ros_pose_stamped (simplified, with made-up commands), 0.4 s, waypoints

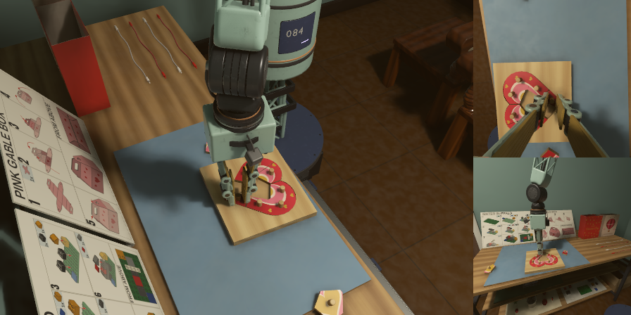R 591 -443 52, 0 0 -100, -24 -97 0, 21. Base. Camera 1086 -704 827, -58 30 -76, 46 89 0
pose: {position: {x: 0.5911, y: -0.4429, z: 0.0524}, orientation: {x: -0.992, y: 0.123, z: 0.002, w: 0.001}}
gripper: {position: 0.0206}
base: {forward: 0.0000, left: 0.0000, turn_left: 0.000}

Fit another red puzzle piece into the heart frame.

pose: {position: {x: 0.5578, y: -0.4388, z: 0.0857}, orientation: {x: -0.980, y: 0.197, z: 0.001, w: 0.000}}
gripper: {position: 0.0319}
base: {forward: 0.0003, left: 0.0000, turn_left: 0.000}
